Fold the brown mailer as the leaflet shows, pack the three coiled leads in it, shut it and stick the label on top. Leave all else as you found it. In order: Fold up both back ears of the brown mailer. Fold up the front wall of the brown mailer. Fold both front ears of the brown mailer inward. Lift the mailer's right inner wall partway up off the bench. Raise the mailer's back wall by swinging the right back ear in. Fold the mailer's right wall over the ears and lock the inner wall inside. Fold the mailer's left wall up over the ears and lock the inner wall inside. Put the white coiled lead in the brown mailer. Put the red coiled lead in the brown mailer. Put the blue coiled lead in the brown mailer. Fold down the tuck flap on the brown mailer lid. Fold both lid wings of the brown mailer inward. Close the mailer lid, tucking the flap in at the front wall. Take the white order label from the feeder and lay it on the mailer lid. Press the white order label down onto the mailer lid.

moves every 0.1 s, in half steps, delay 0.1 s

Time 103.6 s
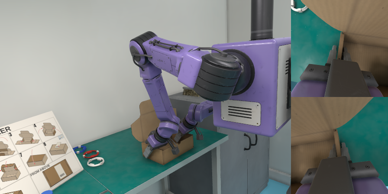C512 R533620529463578550575494566015e628561534 L493620493453578542575510566022e501499445

R498500504503500499515 L497504501503500503509
R497490503507498499500 L498500499503498508500
R497476503509498499500 L499490497506498511500
R497448503509498499500 L501462498
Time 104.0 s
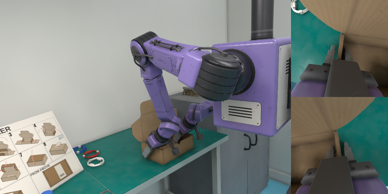C512 R532619529463577551575492566030e628561534 L492619493451576542574511566031e502499446

R501424503 L502430496
R504408502500498500500e509476515 L498400490502500501500
R507410499493498501494e515474515 L490398474498500495515
R513434495481494505500 L471424442494500484500
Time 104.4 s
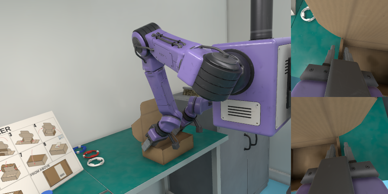C512 R532605530462576552574491567030e629557537 L492606492449574544574512566031e503485440

R521458492469492506495 L452460414491498475526
R525480487463490506500 L436486401489494469500
R526490485461490505495 L424496413491490470510
R528496486459490504500 L410504452494480478500e468492443
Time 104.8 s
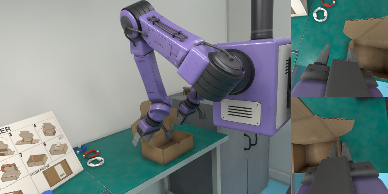C512 R536598528457583535570506571014e639550540 L483598477460583538574504568068e493476421

R530496487459490504495 L395512496495470487507e488510497
R530496487459490504500 L386520532498462495500e506524542
R530498487459488504500 L384522548498460499507e515534565
R530496487459488504500 L386520553501462503500
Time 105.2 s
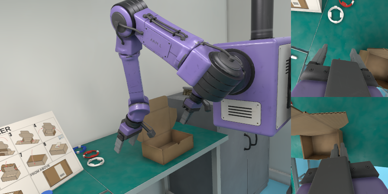C512 R542597525453588510565527571009e650544540 L463601477461587529560500580083e492479424

R530494485459490504491 L387518554503462503506
R530492485458490501500 L387520554504462506500
R528494486461490500500 L389520555504462506506
R517496492 L398520550502466505500
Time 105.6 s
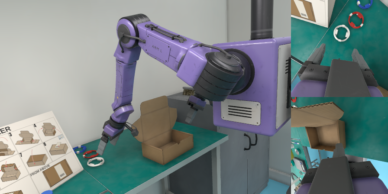C512 R547596523451586487560544567000e656540539 L445604485454586521541500591089e493487432

R508498497489496500500 L415516540503470503500
L449510522503482503500
L479504508
hold
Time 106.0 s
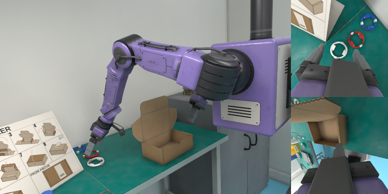C512 R549595522452584476558551563000e659538538 L429607493449585513523499597094e488501434

hold
hold
hold
hold
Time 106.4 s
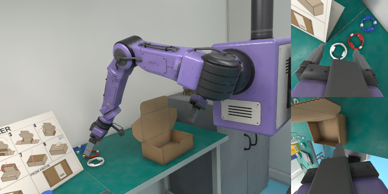C512 R549595522452584476558551563000e659538538 L429607493448585513523499597094e488501435

R501500498
R502498496
hold
hold
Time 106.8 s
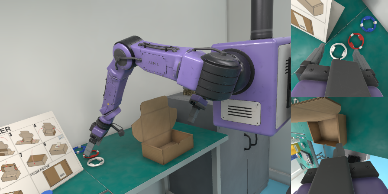C512 R549595521452584476558551563000e659538538 L429607493448584513523499597094e488501435

hold
L501514503496512494500
L504526506493524486500
L504536506490534483500
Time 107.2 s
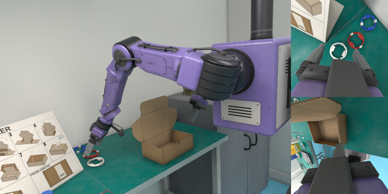C512 R549595521452584476558551563000e659538538 L429608493451586514527500596094e487502434

L502536505492536483500
L502540505492538483500
L505544504494534484500
L503548503496524489500
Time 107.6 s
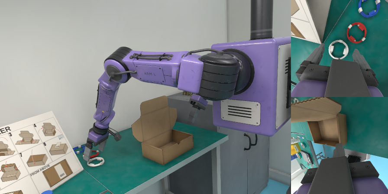C512 R549595521452584476558551563000e659538538 L430617495466592519550501586094e480513427

L502548501500512496500
L500534500501504498500
hold
hold
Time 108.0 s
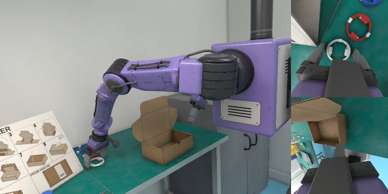C512 R549595521452584476558551563000e659538538 L430623495469593520555500584094e479519427

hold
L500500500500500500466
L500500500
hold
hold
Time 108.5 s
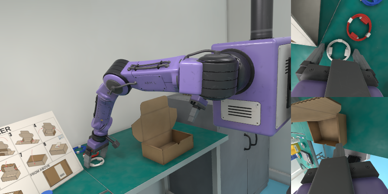C512 R549595521452584476558551563000e659538538 L430623495469593520555500584080e479519427

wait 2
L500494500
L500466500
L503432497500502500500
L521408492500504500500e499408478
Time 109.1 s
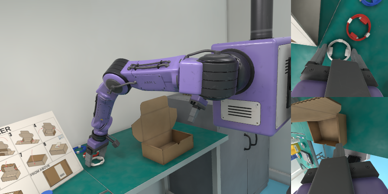C512 R549595521452584476558551563000e659538538 L430620495469593521555500583080e479515425

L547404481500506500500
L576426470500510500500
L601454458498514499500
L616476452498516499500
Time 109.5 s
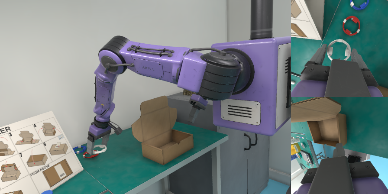C512 R549595521452584476558551563000e659538538 L439604491470593523559500581081e480495420

L622482450498516499500e543414497
L622482450499516497500e550420504
L624482451499516497500e554428506
L624484455498516499500e549440504
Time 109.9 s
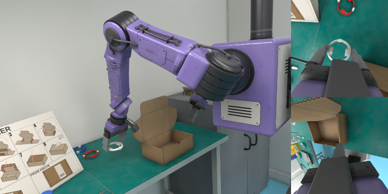C512 R549595521452584476558551563000e659538538 L461601482472593526567500574080e489480420

L625486467498516499500
L623492498500512500500
L617498531501508498500
L608504562
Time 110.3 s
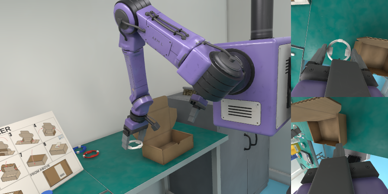C512 R549595521452584476558551563000e659538538 L483598478474593528573500568080e496474423

L600506580
L596508591500502500500
L591508592
L591508592
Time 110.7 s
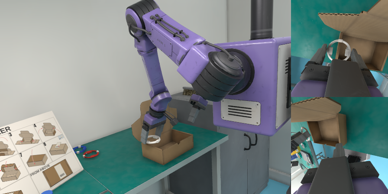C512 R549595521452584476558551563000e659538538 L502599493475593527574500567080e504478436

L588506590
L581506585
L569504571
L544502545
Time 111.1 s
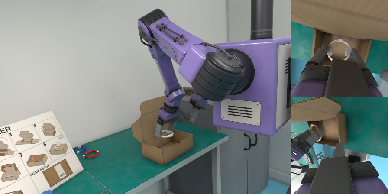C512 R549595521452584476558551563000e659538538 L518601509475593527574500567080e512485446

L520500519
hold
hold
hold
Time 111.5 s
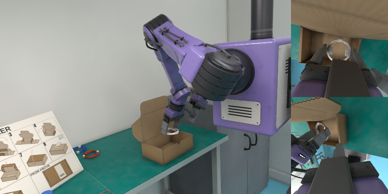C512 R549595521452584476558551563000e659538538 L522601513475593528574500567080e513487447

hold
hold
L497520501
L497544503e486540513
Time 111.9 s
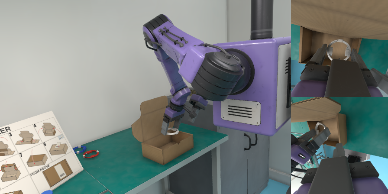C512 R549595521452584476558551563000e659538538 L522601513475593528574500567080e513487447

L495568507e472568519
L494578508e472578519
L493574506e478572515
L497560503e483562510
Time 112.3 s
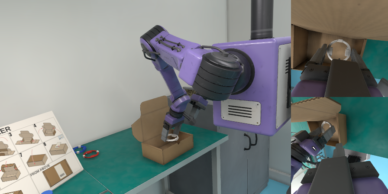C512 R549595521452584476558551563000e659538538 L521613514475593527574500567080e509500451

L499544502e487546505
L500532500
L500520500
L500508500500500500510
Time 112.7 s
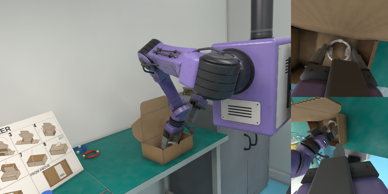C512 R549595521452584476558551563000e659538538 L520622514475593528574500567080e507507452

hold
L501494498
L501466498
L502434496
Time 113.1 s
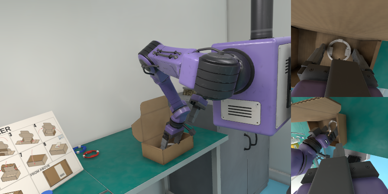C512 R549595521452584476558551563000e659538538 L520622514475593528574500567090e507506451

L501402494
L496392485
L472410464
L446440439
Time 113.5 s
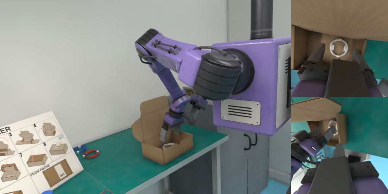C512 R549595521452584476558551563000e659538538 L520604513475593528574500567090e504492445

L424470419
L414486413
L412494410
L412496410500500500503
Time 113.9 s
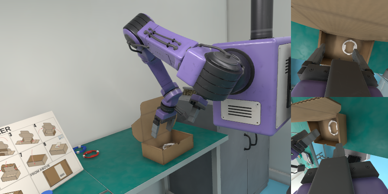C512 R549595521452584476558551563000e659538538 L506598499475593528574500567090e494484431

L414498411
L414498411
L414498413
L409496417
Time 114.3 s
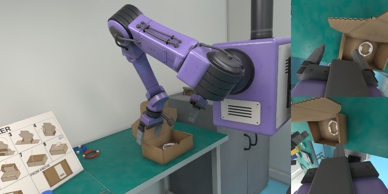C512 R549595521452584476558551563000e659538538 L490598482476593529575499566093e486480415

L402500440503498503500
L393504471506498507500
L391512516509498510500
L395514553512498514500
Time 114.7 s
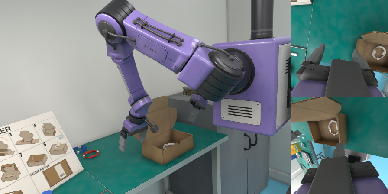C512 R549595521452584476558551563000e659538538 L472598473473591531574499567093e482482406

L402516575513498514500
L405516583515498515500
L406516586515498515500
L406516586515498515500
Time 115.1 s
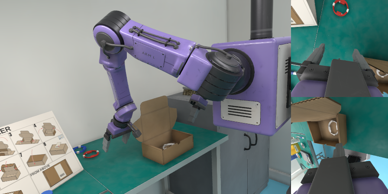C512 R549595521452584476558551563000e659538538 L453601486465586538574500568093e479491413

L406514588515498515500e493568543
L407514589515500515500
L407514589518500514500
L409514585518498514500
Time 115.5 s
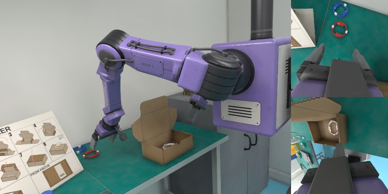C512 R549595521452584476558551563000e659538538 L436604501457579545573501568093e479503422

L413514580516498513500
L425512572512498512500
L454506550509500508500
L482500527
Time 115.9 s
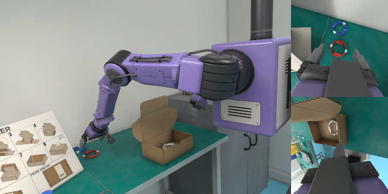C512 R549595521452584476558551563000e659538538 L420607515451571551572500569093e482517431

L496498509
hold
hold
L500518504
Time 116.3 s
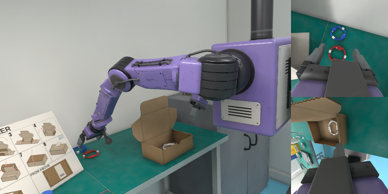C512 R549595521452584476558551563000e659538538 L419607517451570552572500569093e483518432

L498536506
L497556507
L497562507
L498560506
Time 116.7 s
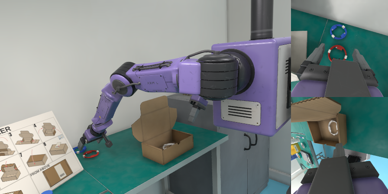C512 R549595521452584476558551563000e659538538 L419614518451570552572500569093e485527434

L499548502
L500528500
hold
hold
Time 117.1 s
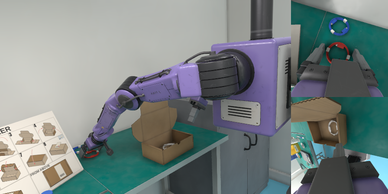C512 R549595521452584476558551563000e659538538 L419622518451570552572500569093e486535434

hold
L498500499500500500467
hold
hold
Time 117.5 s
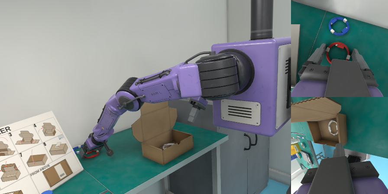C512 R549595521452584476558551563000e659538538 L419622518451570552572500569078e486535434

hold
L501482503
L501452503
L507422494
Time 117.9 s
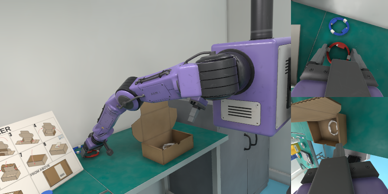C512 R549595521452584476558551563000e659538538 L419619518451570552572500569078e486532434

L522406479
L547418457e462380447
L572444439e454406415
L591468430
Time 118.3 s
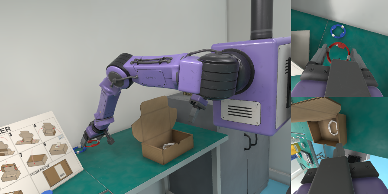C512 R549595521452584476558551563000e659538538 L425605512450570552572500569078e479511426

L596480428501502498500
L598484429
L601486428500502500500
R502500501 L600488425500502500500e486472435
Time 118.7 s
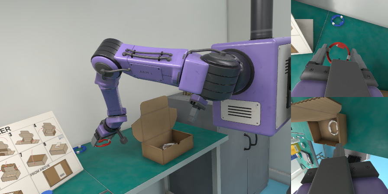C512 R549595521452584476558551563000e659538538 L443601499451569553573500569078e474502412

L598488425500502500500e489478439
L596488424
L598490425500502500500
L601490428
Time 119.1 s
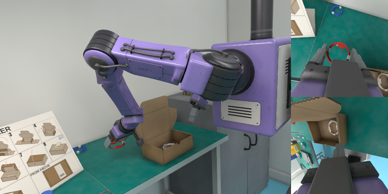C512 R549595521452584476558551563000e659538538 L461599484451569553574499568078e473498401

L604490436500502500500e501486478
L608492462e502492510
L609498499
L605502539
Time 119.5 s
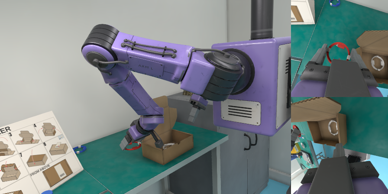C512 R549595521452584476558551563000e659538538 L480597477452569554574499567078e474496403

L597506568
L593508583498502499500
L589508586e544526604
L586506587e547530594
